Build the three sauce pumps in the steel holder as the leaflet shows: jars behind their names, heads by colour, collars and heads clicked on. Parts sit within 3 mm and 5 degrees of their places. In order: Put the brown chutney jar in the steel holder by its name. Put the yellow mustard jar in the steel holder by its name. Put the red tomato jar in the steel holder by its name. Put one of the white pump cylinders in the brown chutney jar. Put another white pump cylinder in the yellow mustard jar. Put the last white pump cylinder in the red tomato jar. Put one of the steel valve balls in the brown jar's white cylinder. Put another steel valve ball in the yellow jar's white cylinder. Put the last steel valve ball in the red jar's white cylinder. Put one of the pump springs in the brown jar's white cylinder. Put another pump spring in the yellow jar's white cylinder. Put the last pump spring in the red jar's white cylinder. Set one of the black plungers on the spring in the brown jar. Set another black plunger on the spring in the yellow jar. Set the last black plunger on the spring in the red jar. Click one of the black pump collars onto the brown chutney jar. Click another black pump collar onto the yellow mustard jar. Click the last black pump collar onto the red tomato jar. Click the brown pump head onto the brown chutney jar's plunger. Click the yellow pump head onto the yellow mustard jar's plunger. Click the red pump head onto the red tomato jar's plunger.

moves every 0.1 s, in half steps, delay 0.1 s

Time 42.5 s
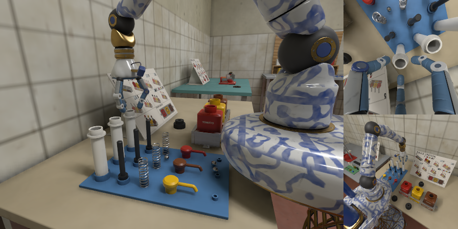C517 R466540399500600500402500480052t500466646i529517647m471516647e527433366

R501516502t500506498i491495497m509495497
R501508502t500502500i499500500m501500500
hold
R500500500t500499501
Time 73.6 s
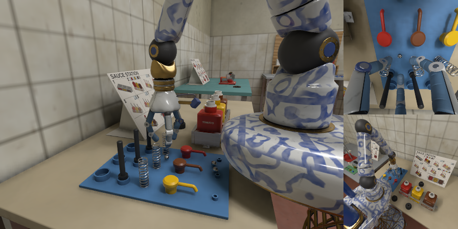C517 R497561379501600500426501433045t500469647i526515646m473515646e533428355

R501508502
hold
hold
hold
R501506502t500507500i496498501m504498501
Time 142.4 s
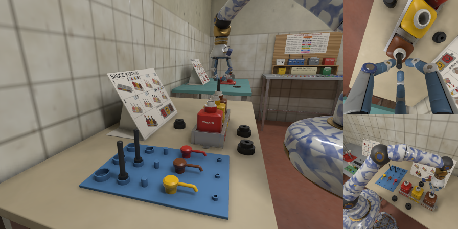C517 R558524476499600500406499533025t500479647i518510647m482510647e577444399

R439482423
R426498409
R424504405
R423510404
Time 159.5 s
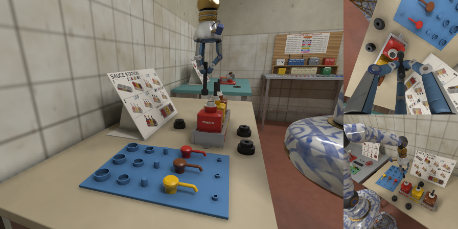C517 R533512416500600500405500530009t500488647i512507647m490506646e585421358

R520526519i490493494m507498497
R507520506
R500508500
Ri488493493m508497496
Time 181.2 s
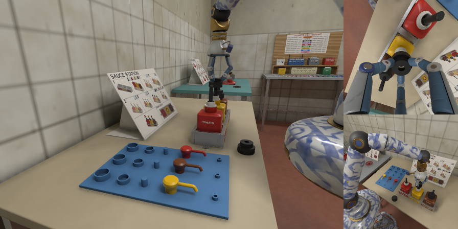C517 R550524449499600500404499529034t500477646i523513646m478513646e575431377

R502544499
R502550499
R500546500t500520490i474485485m524486486
R500536500t500523489i471484483m527484484
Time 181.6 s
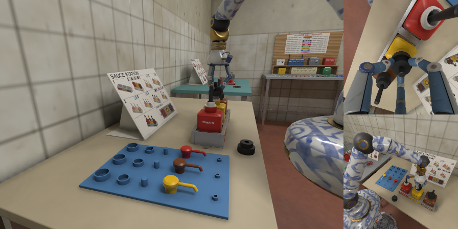C517 R550534449499600500404500529035t500476646i523513646m478513646e573433380

R500528500t500522489i472484484m526485485
R500526500t500519491i476486487m522486488
R500522500
R500520500e488510503
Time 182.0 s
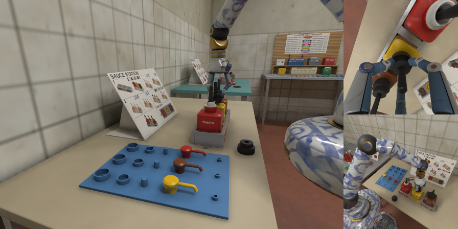C517 R550540449499600500404499529034t500477646i523513646m478513646e571436382

R500522500t500521490i473484484m526484485
R500518500t500524488i470482482m529483483
R500510500t500527486i468481479m531482480
R500502500
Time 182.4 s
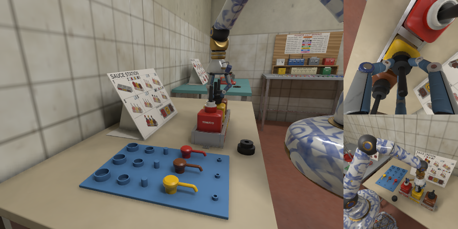C517 R550541449499600500404499529034t500477646i523514646m478513645e570436382

R500496500t500526486
R500490500
R500490500t500524488i470482482m529483483
R500492500t500525487i469482480m530482481
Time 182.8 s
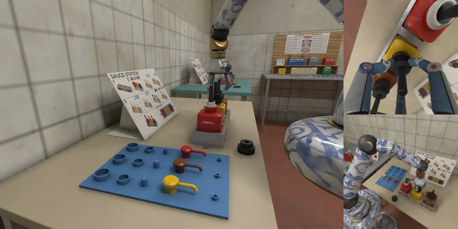C517 R550540449499600500404499529034t500477646i523513646m478513645e570436381

Rt500526486i468481479m531481480
hold
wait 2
R501498497500502500500
R501500497
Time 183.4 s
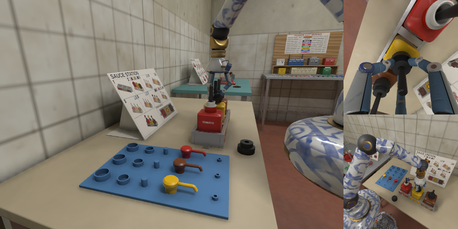C517 R550540449499600500404499529034t500477646i523513646m478513645e571435381

R499502498
R500504500
R500506500
hold
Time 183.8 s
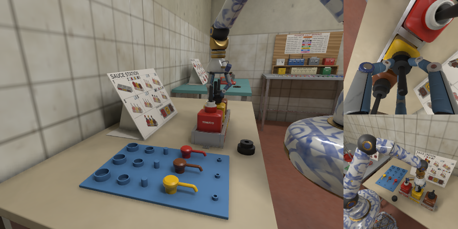C517 R550540449499600500405499530034t500477646i523513646m478513645e570436381

hold
Rt500519491i476487487m522486488
R500498500t500506498i491495497m508495497
Rt500499500i501500500m500500501
Rt500499500m499500500
Rt500499500i501501500m499501500
R500496500t500499499i501501499m498501499
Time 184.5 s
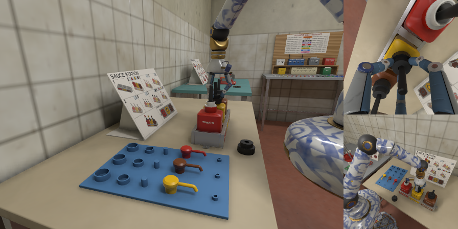C517 R550540449499600500405499530039t500475646i525514646m476515646e570436381

R500480500t500494500i504503500m495503500
R502456499t500491500i505503500m494503500
R502428499t500493501i504502501m496502501
R502412495
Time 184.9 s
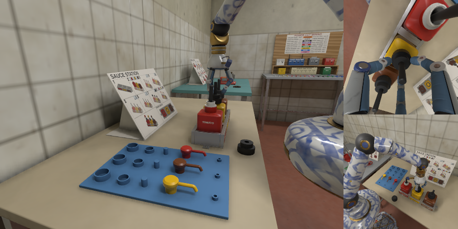C517 R550534449499600500405499530050t500468646i529517646m471517646e572434380

R509416472
R518434440
R528464409500502500500
R534492386
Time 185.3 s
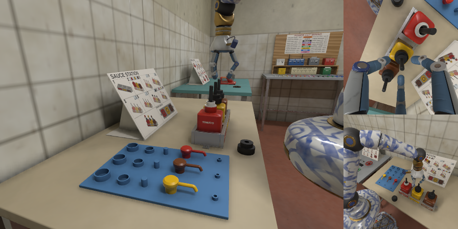C517 R552518441499600501405499530053t500466647i530517647m470518647e580426372

R537514374497502499500
R538526371
R534546380
R531566392
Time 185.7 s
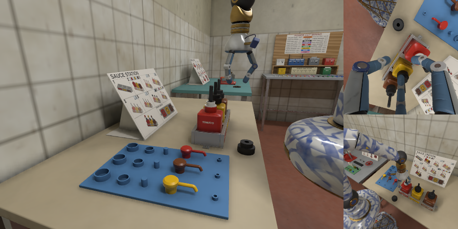C517 R560521415499600501405498531053t500466647i530517647m470518647e598417358

R523584414496502497500
R517596434
R512604455
R510604469
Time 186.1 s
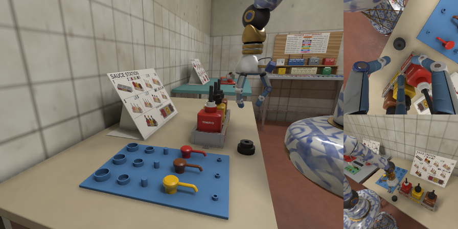C517 R564540398500600500405500532053t500466647i530517647m470518647e600416355

R507600481
R505592491
R503572496
R500550500
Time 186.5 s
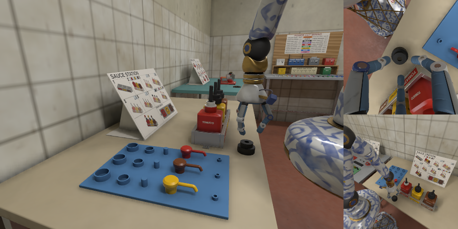C517 R566561394501600500405501532053t500466647i530517647m470518647e582422363

R500526500
hold
hold
hold
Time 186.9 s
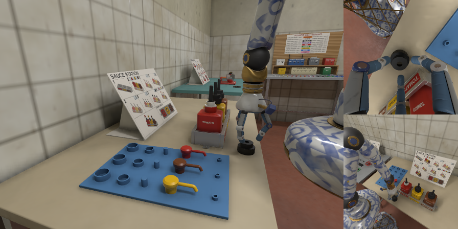C517 R566566394500600499405500532053t500466647i530517647m470518647e578426369

hold
R501510506
R503522512
R502528510502500499500
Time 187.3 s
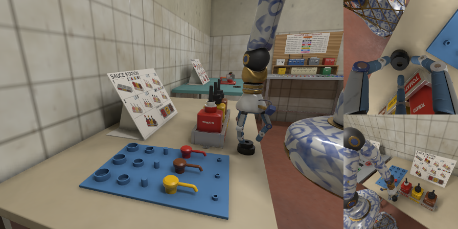C517 R566567395500600500405500532053t500466647i530517647m470518647e578426370

R502526504
R500516500
hold
hold
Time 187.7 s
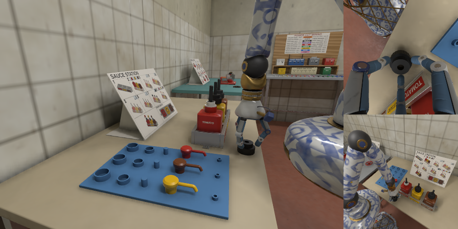C517 R566572396500600500405500532053t500466647i530517647m470518647e575430376

hold
Rt500505500i495497500m504497500
hold
Rt500505500i495497500m505497500
Rt500505500i495497500m505497500
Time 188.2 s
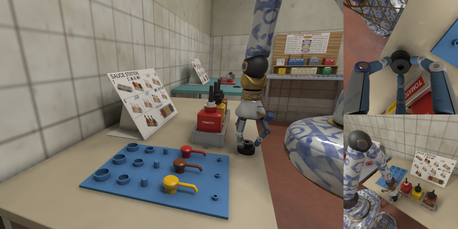C517 R566572396500600500405500532046t500469647i527515647m473516647e575430376

Rt500505500i495497500m505497500
Rt500503500i498499500m505497500
Ri497499499m502499499
Rt500512495i484491493m514492493
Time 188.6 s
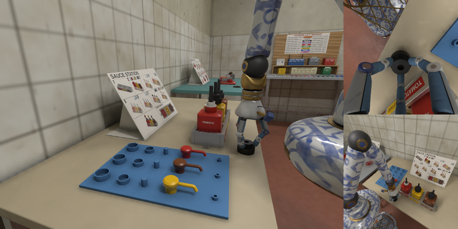C517 R566572396500600500405500532038t500473647i524514648m477513647e575430376

Rt500522490i473484485m525485485
Rm524486486
R500498500t500520491i475485486
R500496500i476485486
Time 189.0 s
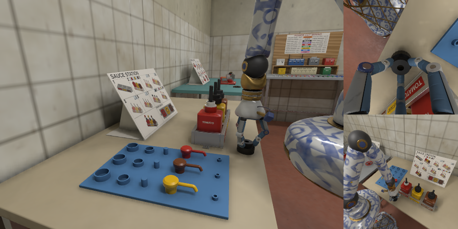C517 R566572396500600500405500532035t500474646i522513647m479512646e575430376

R500482500
R502464499
R500440500e527466436
R498414501t500521490i475484485m525486486e546458420
